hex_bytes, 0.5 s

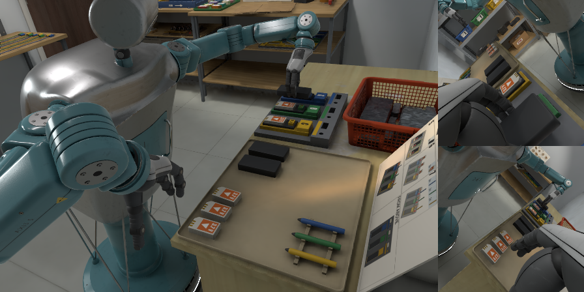R -132 365 389, -1 100 0, 33 0 95, 96, tips 15 -12 123, 21 106 124, 4 106 125. L 218 481 1084, 0 100 -1, 44 1 90, 47, tips 15 -16 125, 21 -78 125, 4 -78 126. Base. Camera 1317, -5 54 84, 100 9 0

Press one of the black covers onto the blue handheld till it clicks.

800800800800800800000800800800800800800800800800812B378F1800800800A90800800800800800800800800800800800800
